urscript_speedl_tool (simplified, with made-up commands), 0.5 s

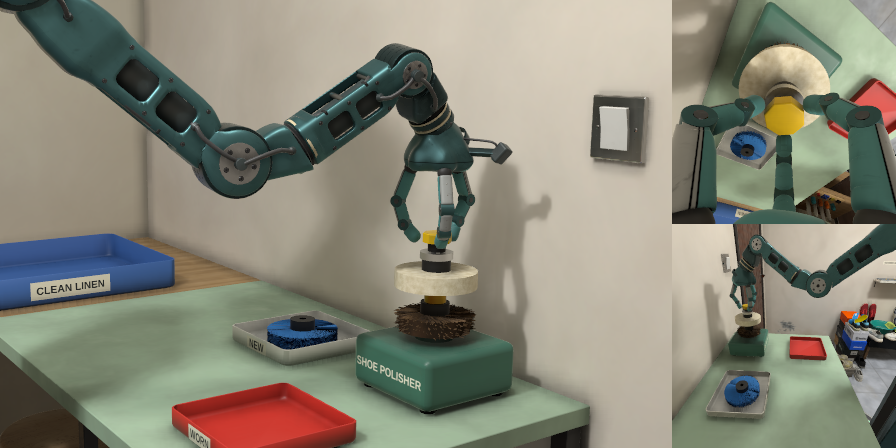R 146 245 1341, 0 100 0, -79 0 -61, 45, tips 0 -31 152, 27 15 153, -27 15 153. Base. Camera 479, 0 17 99, 100 -1 0

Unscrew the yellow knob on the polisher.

speedl(in_tool([-0.001, 0.001, -0.001, 0.00, -0.01, -0.67]), a=5)
rq_move(219)
set_thumb([0.000, 0.031, -0.011])
set_index([-0.040, -0.021, -0.019])
set_middle([0.038, -0.022, -0.018])
set_base([0.000, 0.000, 0.000])
